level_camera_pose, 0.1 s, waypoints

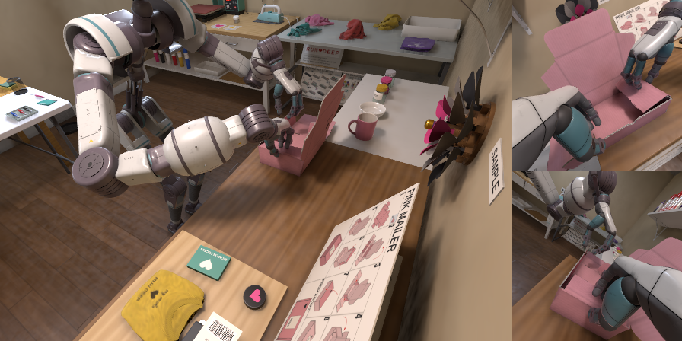R 51 608 789, 13 98 14, 54 -19 82, 26, tips 21 36 153, 29 81 154, 6 84 153. L 89 585 1000, -13 98 -13, -81 -3 59, 28, tips 21 -33 153, 29 -81 154, 6 -81 154. Base. Camera 698, -4 67 74, 100 6 0
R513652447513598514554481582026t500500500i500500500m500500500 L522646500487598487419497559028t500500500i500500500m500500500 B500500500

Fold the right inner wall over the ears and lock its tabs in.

R513652447512598515554481582011t501505499i500496499m500501501 L528643502498600497447501585027t500499500i500499500m500499500
